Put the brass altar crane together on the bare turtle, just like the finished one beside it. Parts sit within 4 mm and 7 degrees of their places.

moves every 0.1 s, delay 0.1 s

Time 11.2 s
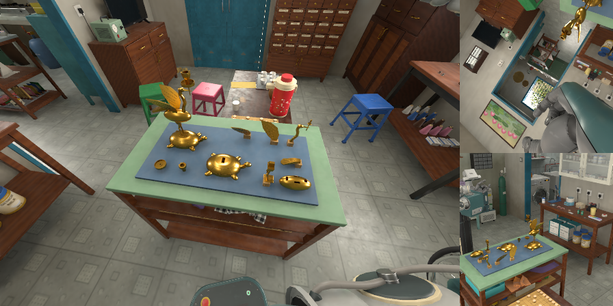C549 R533489347452430552437569535020t515522624i515571625m506543574r490540566l479539560e611512241

R500543506468490534500e518546518
R494548507465489535500e516551521
R489554508462489534500
R483561508458490531500
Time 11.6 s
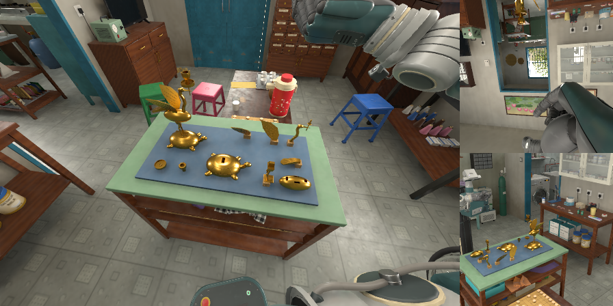C549 R534508352476443579406535497020t515522624i515571625m506543574r490540566l479539560e618531249

R475566505455490528500
R468571499451490525500e499557526
R466574493450491518500e494550522
R472570489454494509500e491539517
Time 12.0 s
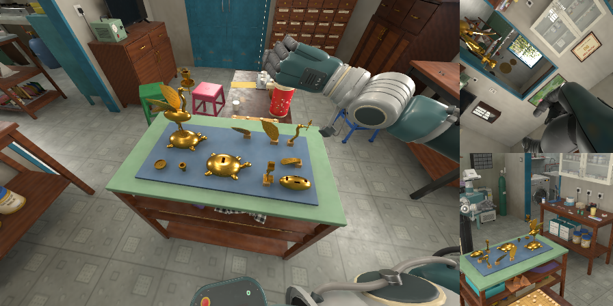C549 R525539354477496597404485476020t515522624i515571625m506543574r490540566l479539560e620556260

R484565489459498501500e492531511
R496558491464501496500e493524508
R504553491468503493500e493521506
R508549489471504491500e494519504
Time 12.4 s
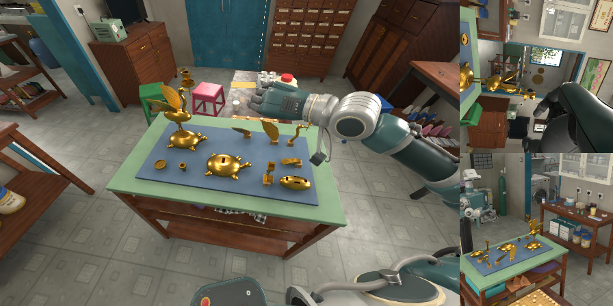C549 R520568350475549584405472488020t515522624i515571625m506543574r490540566l479539560e617571265

R510544486473505491500e494517503
R511540484474506491500e494517503
R512535483476506492500e494516502
R512530483479505492500e495514501
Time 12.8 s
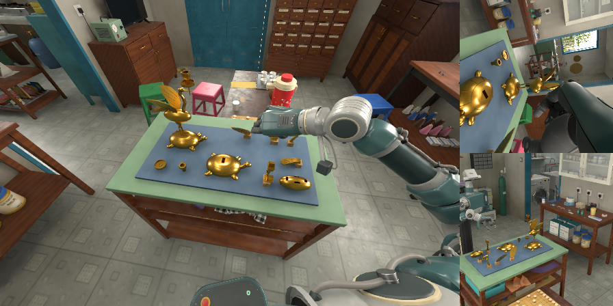C549 R525588343488579560402482504020t515522624i515571625m506543574r490540566l479539560e614579267

R511526483481504493500e495513501
R510522484483504493500e496510501
R508517485486504494500e496510500
R507513487489503495500e496508500
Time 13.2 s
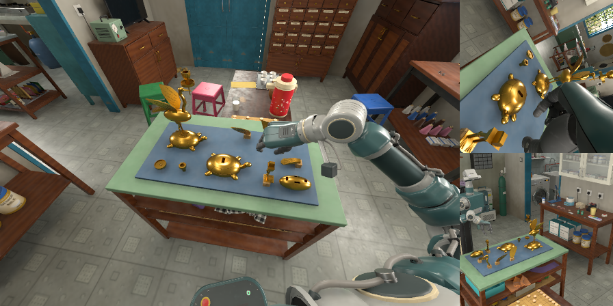C549 R530598337498592539401492513020t515522624i515571625m506543574r490540566l479539560e611585268

R505510490492502496500e498507499
R504506493494502497500e499504500
R502503496
hold
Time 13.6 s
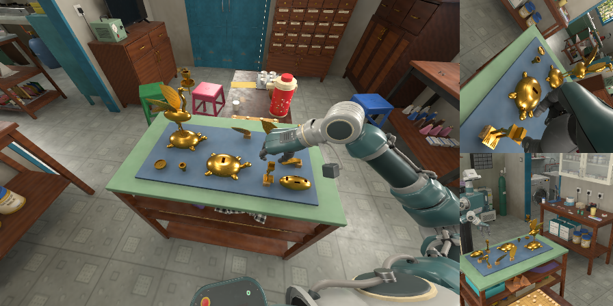C549 R533603332504596527401500517020t515522624i515571625m506543574r490540566l479539560e610588268

hold
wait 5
R501505501
R503511503500501500500
R503517504
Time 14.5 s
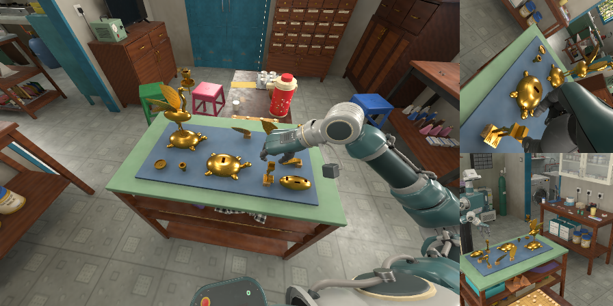C549 R534605332505596526402500518020t515522624i515571625m506543574r490540566l479539560e610588268

R501518504
R500516504
R500512503
R500506501500500500500
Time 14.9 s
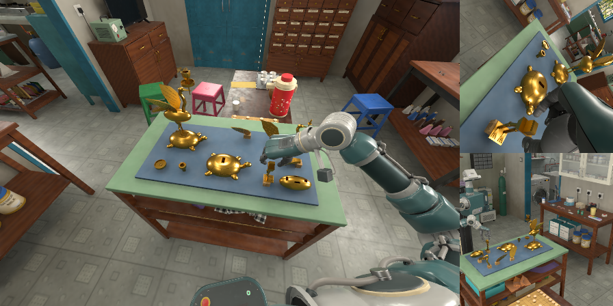C549 R535612334505597526402500518020t515522624i515571625m506543574r490540566l479539560e610590266

R499502499
hold
hold
Rt500506500i500496500
hold
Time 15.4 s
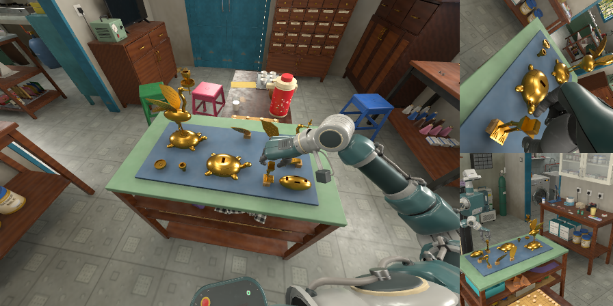C549 R535613335505597526402500518020t515523624i515571625m506543574r490540566l479539560e610591265

Rt500506500i500496500
Rt500505500i500496500
Rt500504500i500496500
Rt500504500i500496500
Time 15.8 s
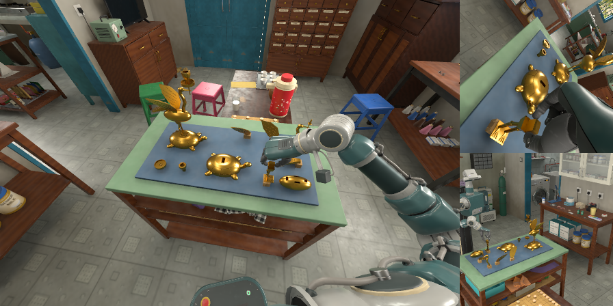C549 R535613335505597526402500518011t515530625i515567625m506543574r490540566l479539560e610591265

Rt500505500i500495500
Rt500502500i500495500
Rt500506498i501494498r500500499
Rt502518494i503483494m500500497r500500497l500500498
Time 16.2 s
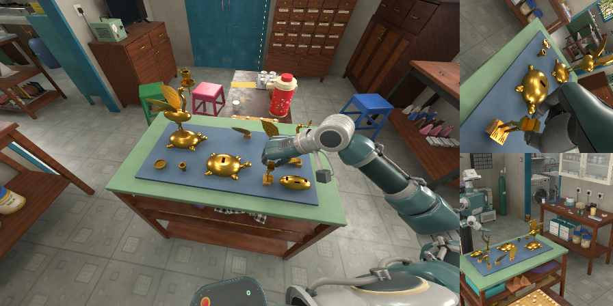C549 R535613335505597526402500518007t515532625i515564626m506543574r490540566l479539560e610591265

Rt503529487i505474488l501500497
Rt503530486i505472487m500500497r500500497
R499491499t503530486i505472487m500500497r500500497l501501497
R499478499t503529487m500500497r500500497
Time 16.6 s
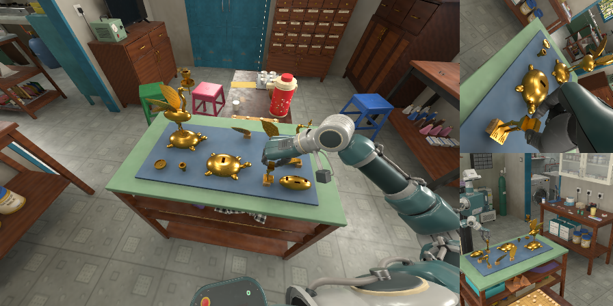C549 R535613334505597526402500518004t516534624i515562625m506544571r490540563l479539557e610591265

R491467503i505471487m500500497r500500497l500500498
R476465509m500500497r500500497l500500498
R462471516
R453479519m500500497r500501497l500501498
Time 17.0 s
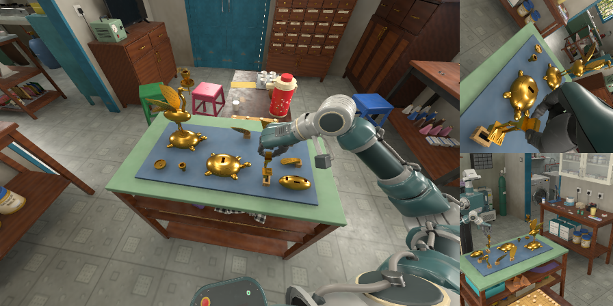C549 R529600337505597526402500518004t515534624i517563625m506544567r490540560l479540554e606590274

R449486520
R448491520t504529487m500500497l500501498
R449495521500500500500
R450498520m500501498r500501499
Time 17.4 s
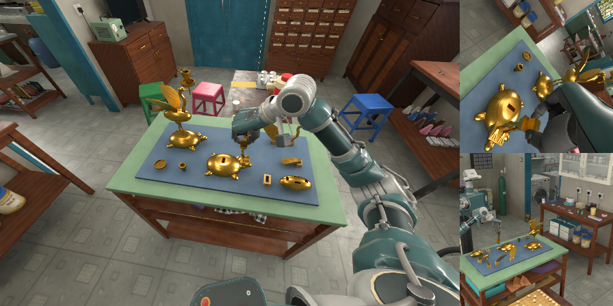C549 R508596346505597525402500518004t515534624i517563625m506544564r490541557l478541552e589593295

R457502517
R470508511501500500500
R485509505r499501499l500501499
R495504501
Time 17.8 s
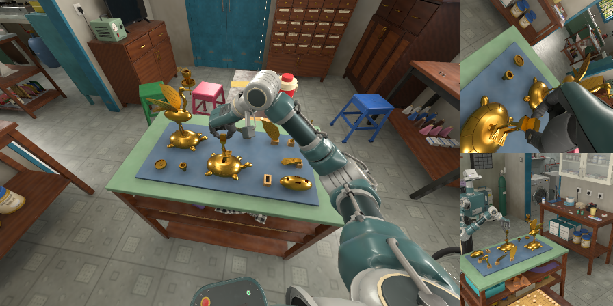C549 R493598353505597525402501518005t515534624i517563625m506545563r490542557l478541551e574594305

R499500499
hold
hold
hold
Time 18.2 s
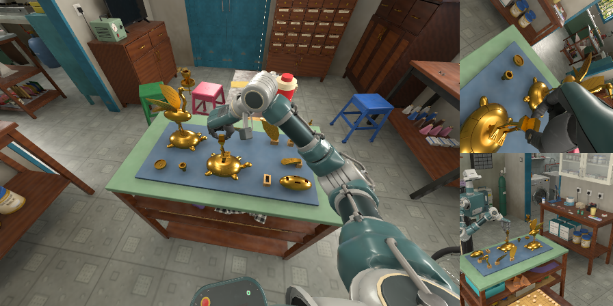C549 R493599353505597525402500518005t515534624i517563625m506545563r490542556l478542551e573595305

R499500499500502502500
R500500499501504503500t505529487r500501500
R500500498501504502500
R500500498501503502500
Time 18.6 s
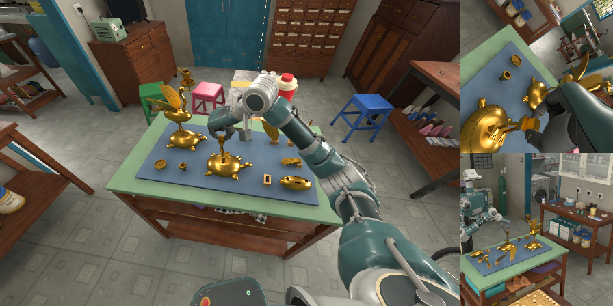C549 R493599353503597525402498522005t516534624i517563625m506545563r490543556l478542551e573596304

R499501499500502501500
R499502499
R499503499
R499505498
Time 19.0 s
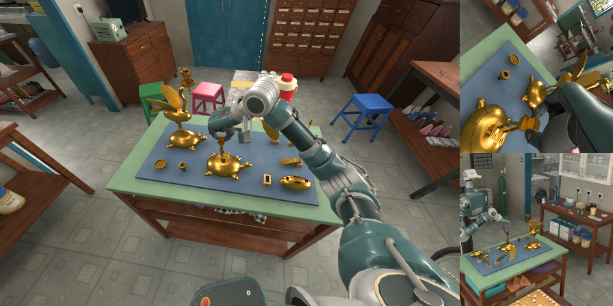C549 R493600354503597525403497524005t516534624i517562625m506545563r490543556l478542551e574597303

R500505498
R500504499
R499505499
R499508499
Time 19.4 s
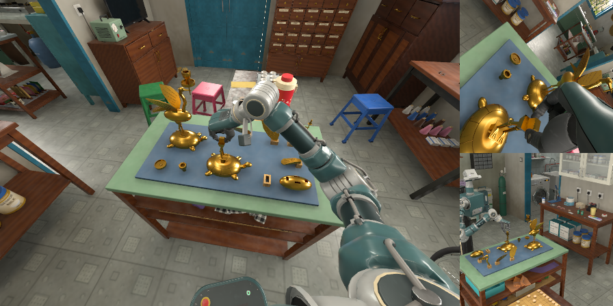C549 R493602354503597526403496524005t516534624i517563625m506545563r490543556l478542551e574598303

R499499499
hold
hold
hold
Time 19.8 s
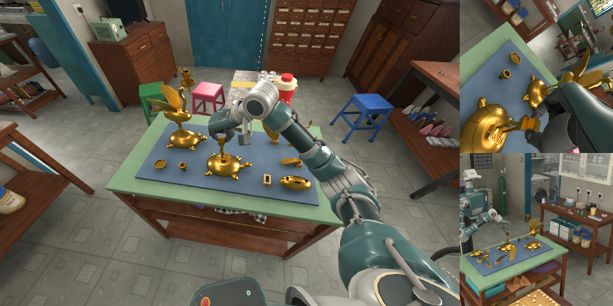C549 R493602354503597525403497524005t516534624i517563625m506545563r490543556l478542551e574597303

hold
hold
R500495499501499500500
R501491499502498500500
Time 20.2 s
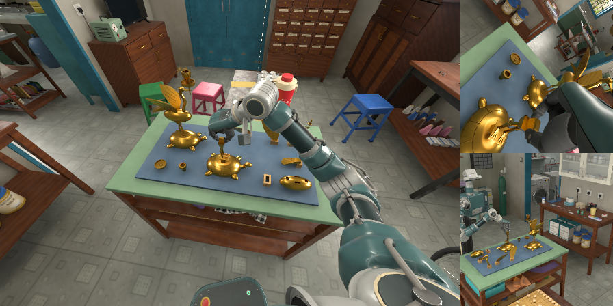C549 R493602353503597525403497524005t516534624i517563625m506545563r490543556l478542551e574597303

R501491499502498500500
Rt505529488
hold
hold
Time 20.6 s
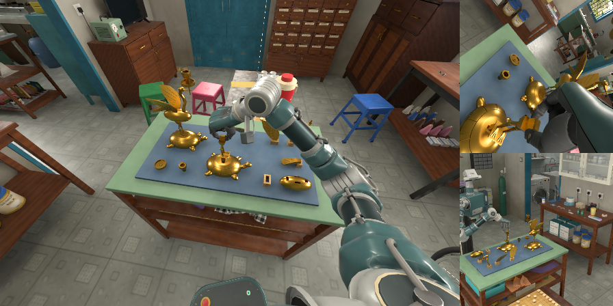C549 R493599354502596527402496522005t517534624i517562625m506545563r490543556l478542551e575596303

hold
R499498498501497499500
R498498498501495498500
R499498499501496498500
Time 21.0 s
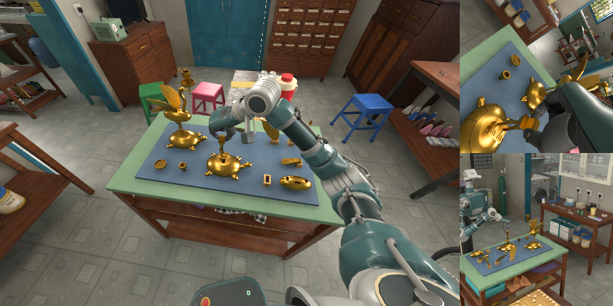C549 R493599353502596528402497520005t518534624i517562625m506545563r490543556l478542551e575596303

hold
hold
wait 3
R499499499500498499500t501529487
R499500499500496499500
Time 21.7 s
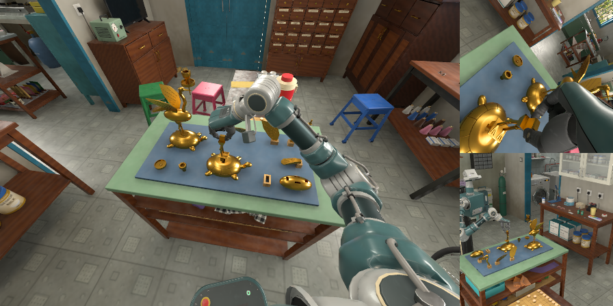C549 R493599354503596528401498517005t518534624i517562625m506545563r490543556l478542551e575596304

R499500499500496499500
R500501499500497499500
R500501499
R499502499
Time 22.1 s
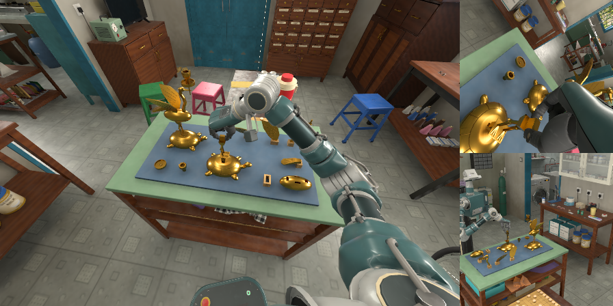C549 R493599354503596528401499512005t518534624i517563625m506545563r490543556l478542551e574595304

R499503498
R499504498
R499504498
R499505499
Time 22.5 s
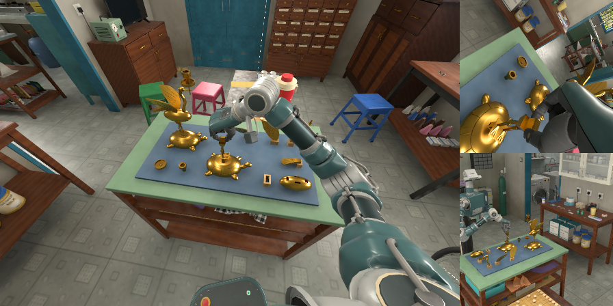C549 R493601354503596528401500511005t518534624i517563625m506545563r490543556l478542551e575596303

R499505499
R499505499
R499504498
R500504498
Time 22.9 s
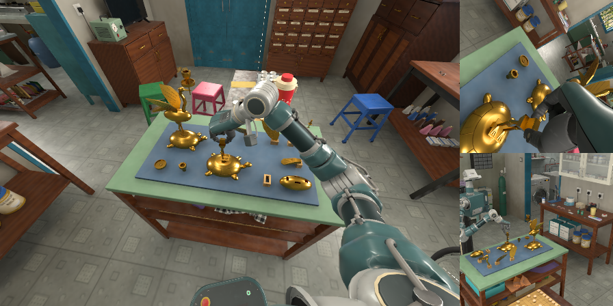C549 R493603354503596528401500511005t518534624i517563625m506545563r490543556l478542551e575597302

R500504499
R499504499
R499505499
R499505498
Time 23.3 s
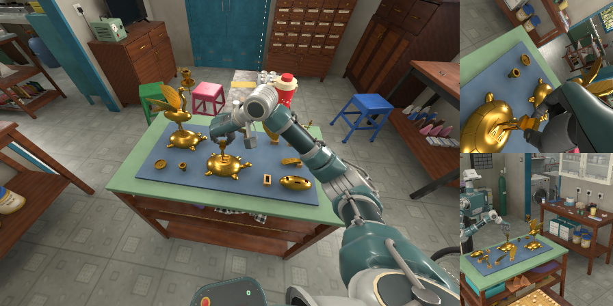C549 R494606354503596528401500511005t518534624i517563625m506545563r490543556l478542551e575598302

R499504499
R499502499
hold
hold
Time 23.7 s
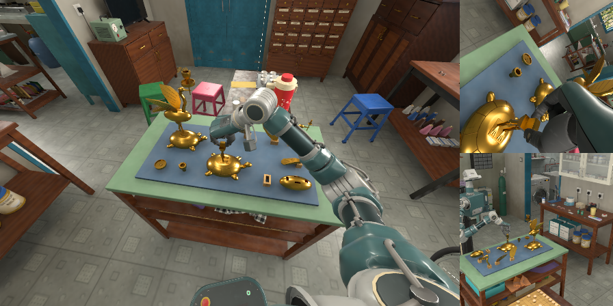C549 R493607354503596528401499511005t517534624i517563625m506545563r490543556l478542551e576599301

R499502499t501522492i503477491
Rt500508498i501492498
Rt500499500i500501500
Rt500499500i500501500
Rt500498500i500502500
Rt500498500i500502500
Rt500493500i500505500m500500502r500499501l500499501
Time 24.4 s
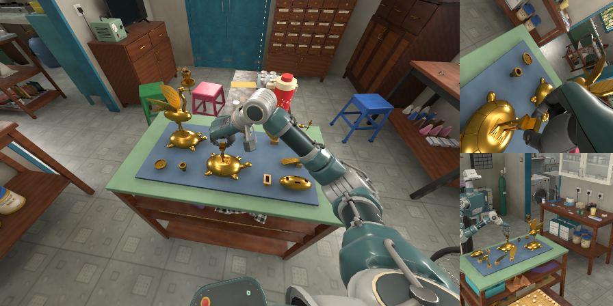C549 R493608354503596528401500511008t517532625i516565625m506545563r490543556l478542551e576599301

Rt499488500i499510500m500499506r500499502l501497503
Rt499490500i499507500r500498506l501498505
Rm500500506r500499504l501499503
Rt499499500m500500506r500499507l501499506
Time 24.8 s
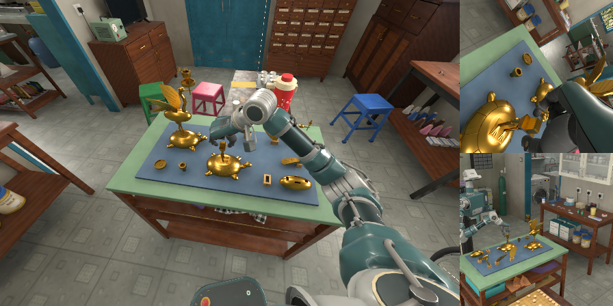C549 R493608354503596528401500511020t516524625i516572626m506544566r490542557l478540552e576599301

Rt499500500
hold
Rm500500502r500500502
R499498498
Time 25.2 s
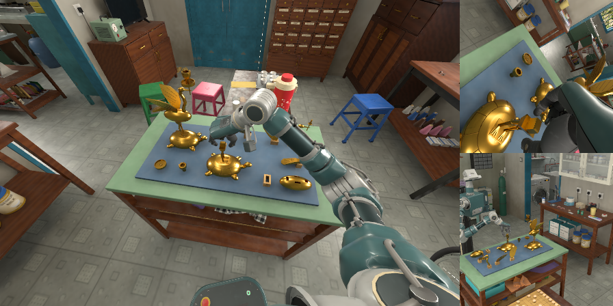C549 R493608354503596528401500511024t515520625i515574626m506544573r490541565l479539559e576599301

R499493497
R499486495
R499482494
R499483494
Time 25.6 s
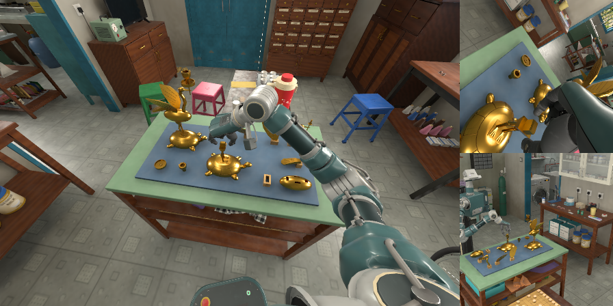C549 R493604353503596528401500511024t515520625i515574626m506544574r490541566l479539559e575598302

R499489496
hold
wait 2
R499500498
hold
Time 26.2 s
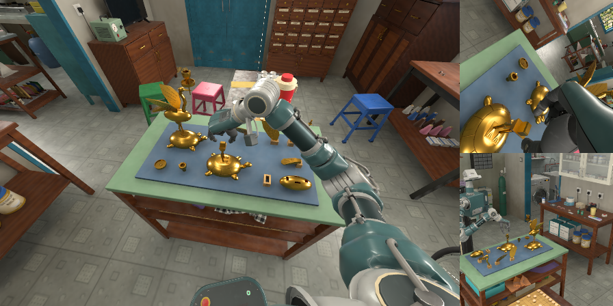C549 R493601352503596528401500511024t515520625i515574626m506544574r490541566l479539559e575596303

Rt500497501i500504501m500500504
Rt500487502i502515502m499505523
Rt500476500i505524500m497528543
Rt500473498i506526498m497552544
Rt500479497i506516498m499552528
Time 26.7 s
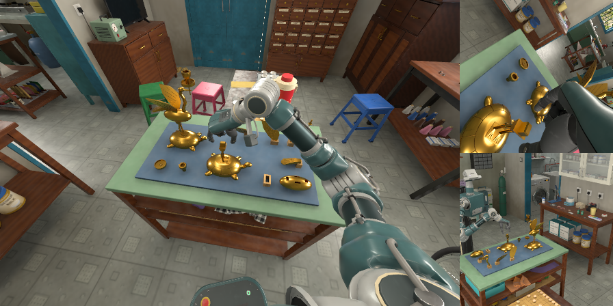C549 R493601351503596528401500511044t515509626i517588627m505548597r490541566l479539559e575596303

Ri504509498m502535509
Rm503519501
hold
hold
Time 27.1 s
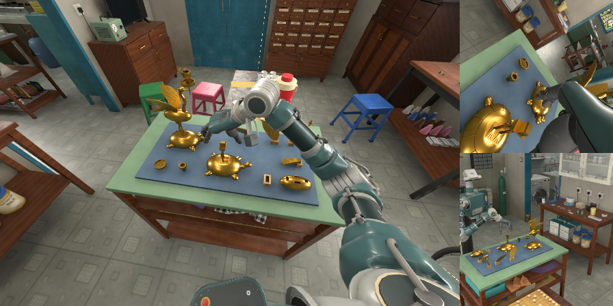C549 R493601351503596528401500511096t515488623i523605625m505601626r490541566l479539559e575596303

hold
hold
R512494495499507502500t500507501i500496501m500497500
R526489492497515504500t500513501i500490501m500492500
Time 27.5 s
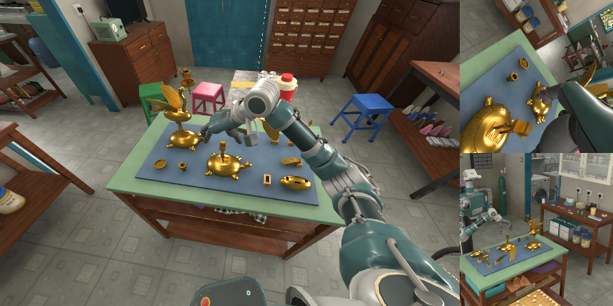C549 R494601351503596528401499512096t515488623i523605624m506606625r490541566l479539559e575596303

R540485488495522507500t500515501i500487501m500488500
R546485486493525509500t500506500i500489500m500488500
R550487485493527509500t500505500i500497500m500490500
R551490486493528509500i500497500m500495500
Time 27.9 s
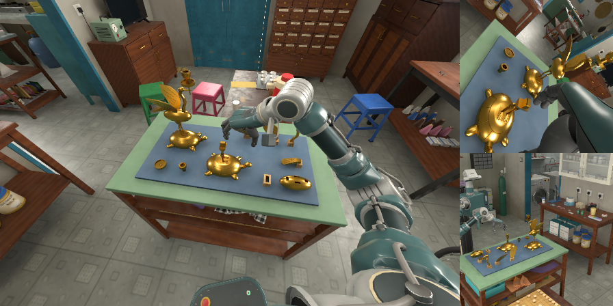C549 R511595346500598520410491543076t515502624i523591626m506594625r490541566l479539559e588595295

R552494485493528509500t500505500i501500500m501500500e541490455
R552498484492528509500t500508500i500497500m500499500r500500499l500501499e539489450
R551503485492527509500t499500500i500501500m500499500r500499500l500501500e533492447
R548509486493526508500t500498500i500499500e517511449
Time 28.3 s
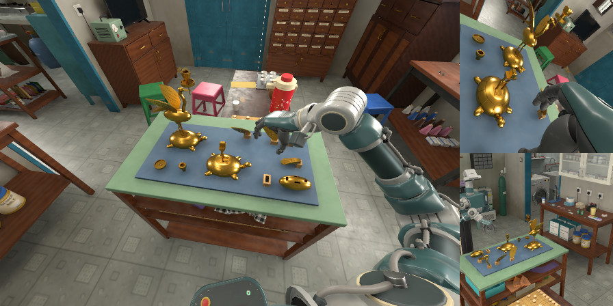C549 R532593340493599511437487576067t515508624i524590626m506591625r490541565l479539559e605591276

R545518486493527508500r500500501l500500501e501529452
R544527487493528509500t500498500e492538450
R542535488493528509500e486538450
R539540488492528508500e481536452
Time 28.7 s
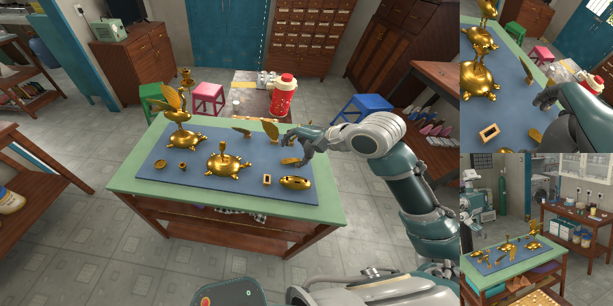C549 R551601334483598507473489596070t515505624i524590626m506590625r490540566l478539560e607600255

R535542489492528508500e477532456
R531543490493526508500e476527460
R519539493495519506500
R507533497497511503500
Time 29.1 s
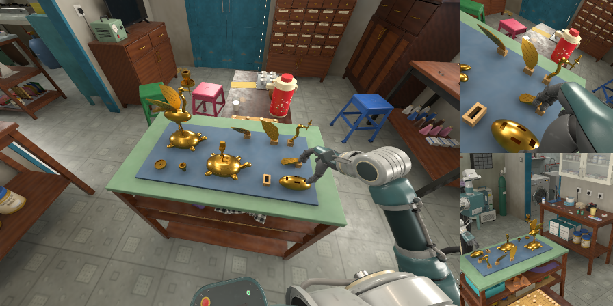C549 R565618330473596505511498599070t515504624i524589626m506590625r490540566l478539560e599613237

R500520499
hold
hold
R499499500500500500500
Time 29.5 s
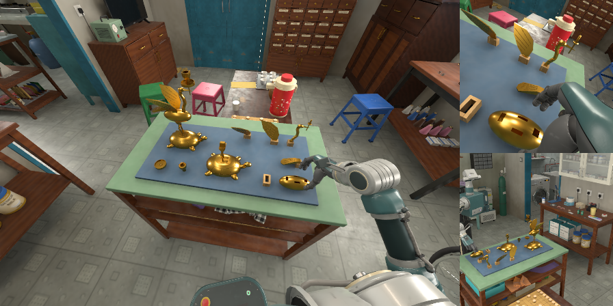C549 R566625329471596505517500598070t515504624i524589626m506590625r490540566l478539560e594617232

R498500500
R496506501499500500500
R494513502
R492519502499501500500
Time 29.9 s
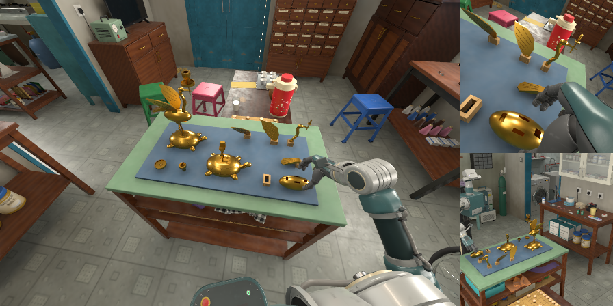C549 R565627330471596504517501598070t515504624i524589626m506590625r490540566l478539560e594617232

R491522502499501500500
R491520501
R494516500
R497509499
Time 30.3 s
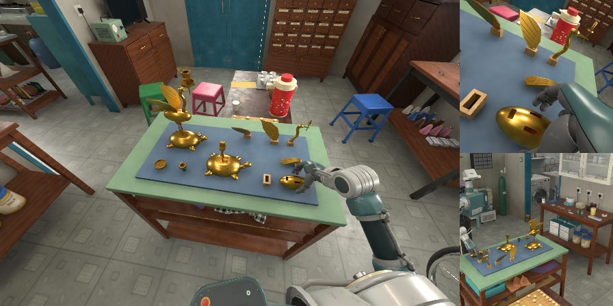C549 R562636331471596503518502598070t515504624i524589626m506590625r490540566l478539560e591620231

R498503499
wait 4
R500499500
hold
hold
hold
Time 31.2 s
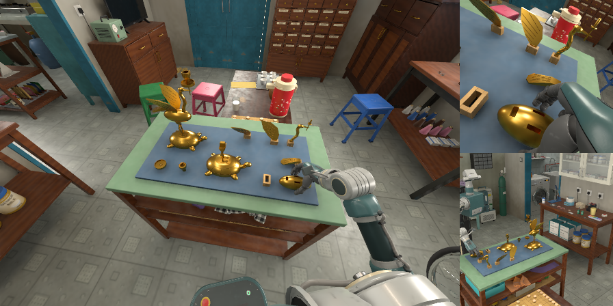C549 R562637331471596504518502598070t515504624i524589626m506590625r490540566l478539560e590621230

Rt500505500i500496500m500495500
hold
Rt500505500i500496500m500495500
Rt500505500i500496500m500495500
Rt500504500i500496500m500495500
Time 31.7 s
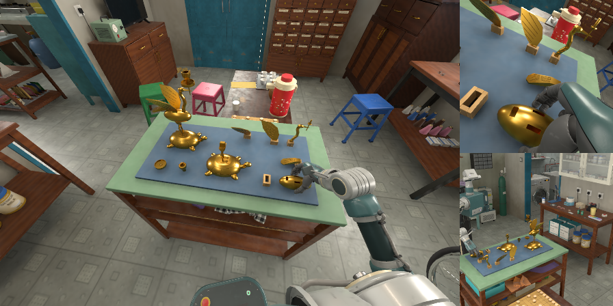C549 R562637331471596504518502598061t515509624i524585626m506584625r490540566l478539560e590621230

Rt500504500i500496500m500495500
Rt500499500i500495500m500495500
Ri500495500m500495500
Ri500495500m500500499
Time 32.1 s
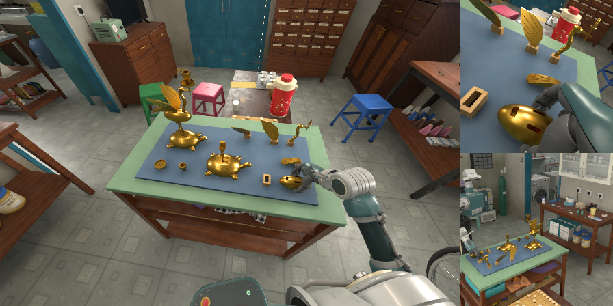C549 R562637331471596504518502598054t515510624i524580626m506579626r490540566l478539560e590621230

Rt500505500i500498500m500498499
Rt501519498i499493499m500492498r500500497l501500498
Rt502531494i499487497m500486496
R499493500t503534492i499484497m500484496r500500497l501500497
R497479500t503535492i499483497m500483496r500500497l501500497
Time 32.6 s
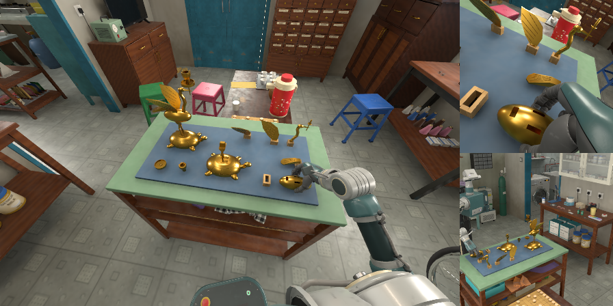C549 R562637331471596503518502598050t515513624i524578625m506577625r490540564l479539558e590621230

R490465503r500500497
R479455506m499482495r500500497l500500498
R470452509r500500497l500500498
R467453510
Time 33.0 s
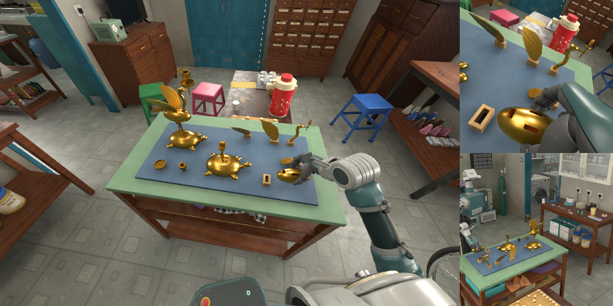C549 R556623333471596504518502598049t514513624i524577625m506577626r490540561l479539555e593619238

R466455510r500501497l500501498
R465456511500499500500
R461458511501499500500
R457463513t504534491i498485497m500482494r500501498l500501498e492477559
